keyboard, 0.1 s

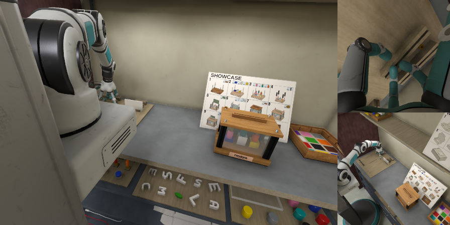R -400 442 1006, -21 96 21, 45 -9 89, 22, tips 0 -19 133, 113 -36 129, 11 15 133, -11 15 133, -110 -37 130. Base. Camera 486, 3 46 89, 100 -6 0

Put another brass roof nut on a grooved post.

-
